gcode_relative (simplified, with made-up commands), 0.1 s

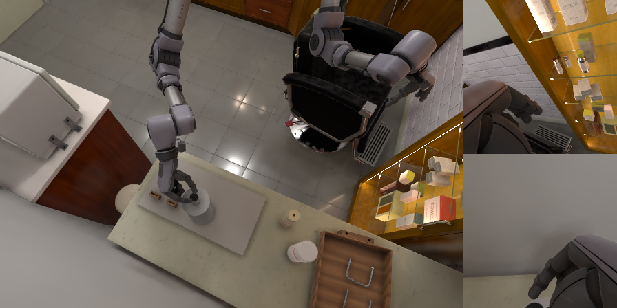R 604 -453 284, 50 49 -72, 57 -81 -15, 8, tips 15 29 124, 22 60 126, 5 43 75, -11 40 66, -27 38 59. L 557 285 379, 11 -5 -99, -5 -100 5, 96, tips 15 12 123, 26 -105 124, 5 -106 125, -16 -106 122, -40 -102 103. Base. Camera 829 -397 1054, -37 13 -92, 33 94 0

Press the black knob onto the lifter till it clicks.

T1 G91 G1 X-0.1 Y1.2 Z-0.8 A0.0 B0.0 C0.0 S1.5
T1 M100 (index) -0.2 -1.9 -0.9
